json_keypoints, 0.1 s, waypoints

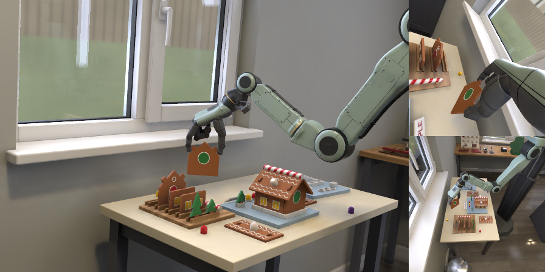R 658 -260 169, 4 -17 -98, 99 12 2, 57, tips 20 4 149, 20 107 150, 8 54 76, -14 52 67. Base. Camera 524 1464 501, 8 -98 -17, -99 -9 8
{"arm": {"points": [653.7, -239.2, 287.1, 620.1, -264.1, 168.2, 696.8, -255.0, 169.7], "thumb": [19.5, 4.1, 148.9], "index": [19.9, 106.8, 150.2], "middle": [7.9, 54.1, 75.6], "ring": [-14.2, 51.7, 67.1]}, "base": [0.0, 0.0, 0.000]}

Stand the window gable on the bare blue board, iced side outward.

{"arm": {"points": [639.5, -259.5, 286.9, 609.3, -279.8, 168.4, 671.4, -282.8, 169.4], "thumb": [19.7, 14.4, 149.2], "index": [20.0, 98.0, 151.2], "middle": [7.9, 54.1, 76.4]}, "base": [0.4, 0.0, -0.001]}
